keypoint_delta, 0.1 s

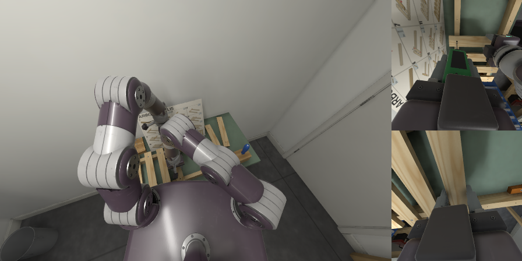R -116 840 285, 0 100 0, 94 0 34, 44. L -164 667 415, 1 100 0, 18 0 -98, 46. Base. Camera 901, 0 83 56, 100 0 0

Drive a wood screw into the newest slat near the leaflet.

R500500500509499503491500497 L500505500498500510501500491 B500500500
